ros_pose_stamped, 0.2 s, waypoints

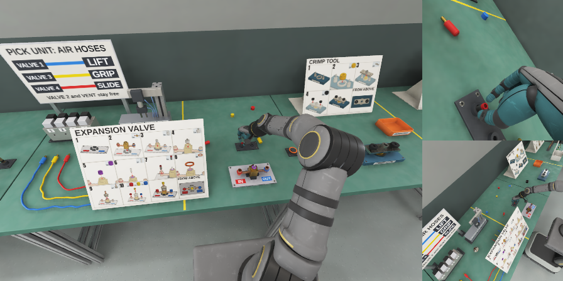R 584 -58 35, 0 0 -100, 93 37 0, 9, tips 12 24 105, 13 54 106, 5 37 62. Base. Camera 20 150 656, 69 -8 -72, -11 -99 0
pose: {position: {x: 0.5843, y: -0.0584, z: 0.0347}, orientation: {x: 0.563, y: 0.826, z: 0.001, w: 0.002}}
gripper: {position: 0.0085}
thumb: {thumb_x: 0.0122, thumb_y: 0.0243, thumb_z: 0.1046}
index: {index_x: 0.0129, index_y: 0.0541, index_z: 0.1057}
middle: {middle_x: 0.0053, middle_y: 0.0369, middle_z: 0.0623}
base: {forward: 0.0000, left: 0.0000, turn_left: 0.000}

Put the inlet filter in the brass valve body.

pose: {position: {x: 0.5844, y: -0.0577, z: 0.0287}, orientation: {x: 0.563, y: 0.826, z: 0.002, w: 0.003}}
gripper: {position: 0.0084}
thumb: {thumb_x: 0.0124, thumb_y: 0.0243, thumb_z: 0.1046}
index: {index_x: 0.0128, index_y: 0.0541, index_z: 0.1057}
middle: {middle_x: 0.0053, middle_y: 0.0368, middle_z: 0.0617}
base: {forward: 0.0001, left: 0.0002, turn_left: 0.000}
